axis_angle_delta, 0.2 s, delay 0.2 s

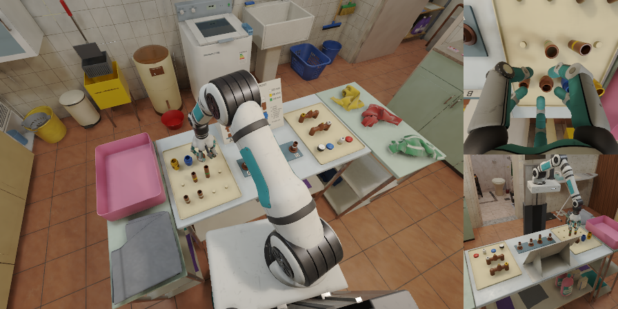R 613 184 140, 0 -1 -100, 69 73 -1, 52, tips 0 -34 147, 32 -10 147, 20 28 146, -20 27 147, -32 -11 147. Base. Camera 14 174 978, 56 -12 -82, -20 -98 0

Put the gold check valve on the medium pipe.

position: 2.0 10.2 0.2; rotation: 0.98 -0.14 0.17 0.4; gripper: 5.2; thumb: 0.0 0.0 0.0; index: 0.0 0.0 0.0; middle: 0.0 0.0 0.1; ring: 0.0 0.0 0.0; little: 0.0 0.0 0.0
base: 0.0 0.0 0.0
